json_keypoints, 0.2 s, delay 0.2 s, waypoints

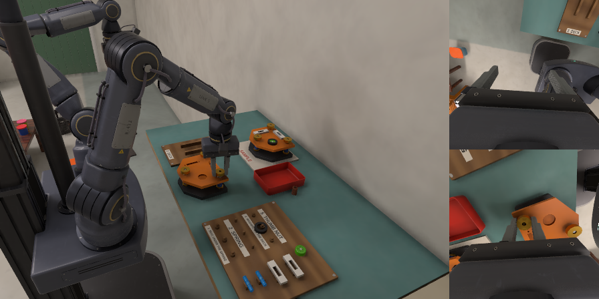R 423 -96 71, 0 0 -100, -98 22 0, 29. L 203 382 276, 0 0 -100, 10 -100 0, 110. Base. Camera 107 -821 663, 35 77 -54, 91 -40 2
{"right": {"points": [422.3, -96.6, 190.6, 446.6, -101.8, 70.6, 398.5, -90.9, 70.5]}, "left": {"points": [202.6, 381.5, 395.8, 209.2, 317.3, 275.6, 196.4, 446.6, 276.1]}, "base": [0.0, 0.0, 0.000]}

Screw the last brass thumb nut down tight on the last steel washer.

{"right": {"points": [422.8, -96.8, 192.0, 447.9, -110.7, 72.1, 398.0, -82.7, 72.0]}, "left": {"points": [203.1, 382.5, 395.9, 208.1, 317.6, 275.9, 197.0, 447.1, 275.8]}, "base": [-0.1, -0.3, 0.000]}
